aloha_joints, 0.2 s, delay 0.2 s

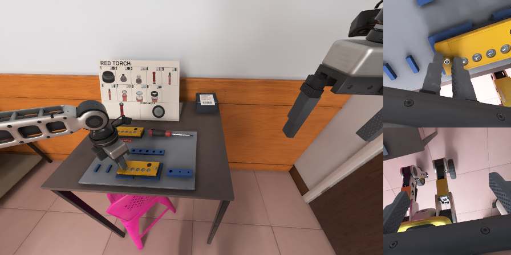R joints 129 57 -92 123 -55 103 -110, 301 -205 314, 0 0 -100, 0 -100 0, 110. L joints 83 64 -96 115 82 -80 20, 385 268 52, 0 0 -100, -53 -85 0, 14. Torso joints 380. Base. Camera 124 5 461, 75 5 -66, 6 -100 0
[1.442, 1.114, -1.671, 2.014, 1.429, -1.401, 0.353, 0.13, 2.249, 0.994, -1.608, 2.148, -0.960, 1.801, -1.920, 1.00, 0.380, 0.000, 0.000, 0.000]

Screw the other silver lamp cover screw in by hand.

[1.419, 1.117, -1.642, 2.018, 1.420, -1.411, 1.317, 0.13, 2.250, 0.993, -1.608, 2.146, -0.958, 1.803, -1.920, 1.00, 0.379, 0.000, 0.000, 0.000]
